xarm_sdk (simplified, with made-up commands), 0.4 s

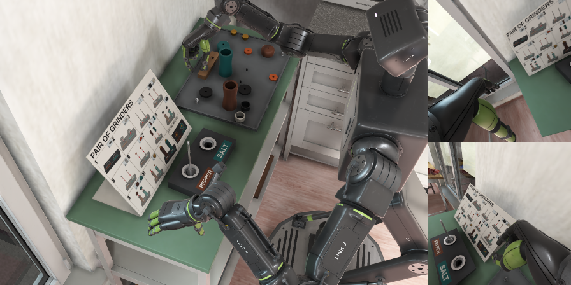R 577 -179 1057, -12 36 -92, 94 34 1, 9, tips 15 30 124, 16 64 125, 6 44 74, -10 40 66, -21 40 59. L 475 368 1025, 0 0 -100, -100 0 0, 96, tips 15 12 123, 21 -106 124, 4 -106 125, -13 -107 122, -28 -104 102. Base. Camera 249 897 2085, 15 -60 -78, -97 -24 0
right.set_servo_cartesian([577.0, -178.5, 1057.0, 179.1, -22.6, 110.4])
right.set_gripper_position(76)
right.move_thumb(14.9, 30.1, 123.9)
right.move_index(15.5, 63.6, 125.2)
right.move_middle(6.2, 43.8, 73.9)
right.move_ring(-10.1, 39.9, 65.8)
right.move_little(-21.2, 39.5, 59.1)
left.set_servo_cartesian([474.9, 368.5, 1024.9, 179.9, -0.1, -90.0])
left.set_gripper_position(850)
left.move_thumb(15.0, 12.0, 123.1)
left.move_index(21.1, -105.6, 124.2)
left.move_middle(4.0, -106.2, 125.3)
left.move_ring(-12.6, -106.9, 121.5)
left.move_little(-28.1, -104.4, 102.2)
base.move(0.0, 0.0, 0.0)

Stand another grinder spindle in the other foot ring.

right.set_servo_cartesian([591.7, -277.6, 1058.2, 179.3, -22.4, 101.3])
right.move_thumb(15.0, 30.9, 123.9)
right.move_index(14.9, 63.7, 125.1)
right.move_middle(6.1, 43.9, 74.1)
right.move_ring(-10.3, 40.5, 64.9)
right.move_little(-20.8, 39.6, 59.2)
left.set_servo_cartesian([475.0, 368.3, 1024.9, 179.8, -0.2, -90.0])
base.move(0.0, -0.1, 0.0)
